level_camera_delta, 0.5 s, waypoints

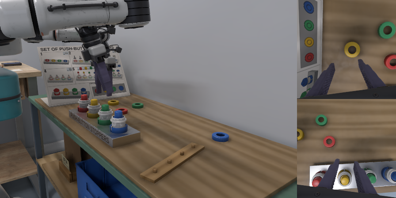R -152 202 957, 25 96 12, 42 0 -91, 42. L -208 272 1201, -1 100 -1, 72 0 -69, 69. Base. Camera 344, 0 25 97, 100 0 0

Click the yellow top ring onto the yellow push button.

R615521450498500504527 L540518508501497500500 B500500500
